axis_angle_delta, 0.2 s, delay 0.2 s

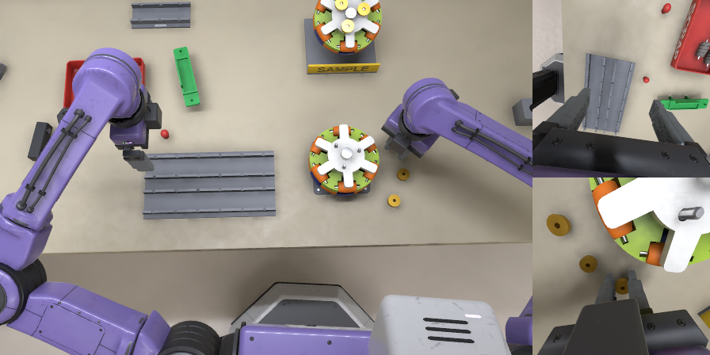R 498 -131 27, 1 0 -100, 62 79 0, 23. L 438 361 177, 0 0 -100, 100 8 0, 94. Base. Camera 142 132 963, 29 1 -96, 5 -100 0

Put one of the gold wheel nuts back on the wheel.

right position: -0.3 0.4 8.7; rotation: 0.09 0.44 0.89 0.5; gripper: 1.5
left position: 0.0 0.0 0.0
base: 0.0 0.0 0.0
